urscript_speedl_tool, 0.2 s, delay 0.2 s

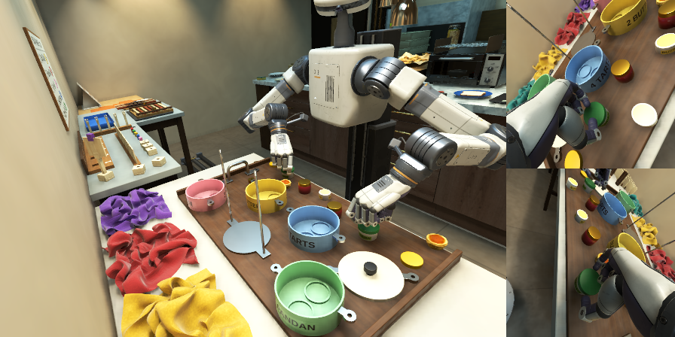R 80 453 891, 0 100 1, 5 1 -100, 34, tips 15 13 110, 15 81 111, 6 44 74, -10 40 66, -21 39 59. L 242 440 534, 0 100 0, 100 0 5, 12, tips 17 -28 106, 18 -65 107, 6 -43 74, -10 -40 66, -22 -39 59. Base. Camera 488, -4 43 90, 99 10 0

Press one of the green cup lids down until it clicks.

speedl(in_tool([0.000, 0.000, 0.000, 0.00, 0.00, 0.00]), a=5) # right
rq_move(164) # right
set_thumb([0.000, 0.000, 0.000]) # right
set_index([0.000, 0.000, 0.000]) # right
set_middle([0.000, 0.000, 0.000]) # right
set_ring([0.000, 0.000, 0.000]) # right
set_little([0.000, 0.000, 0.000]) # right
speedl(in_tool([0.001, 0.003, 0.051, 0.00, 0.00, 0.00]), a=5) # left
rq_move(226) # left
set_thumb([0.000, 0.000, 0.000]) # left
set_index([0.000, 0.000, 0.000]) # left
set_middle([0.000, 0.000, 0.000]) # left
set_ring([0.000, 0.000, 0.000]) # left
set_little([0.000, 0.000, 0.000]) # left
set_base([0.000, 0.000, 0.00])
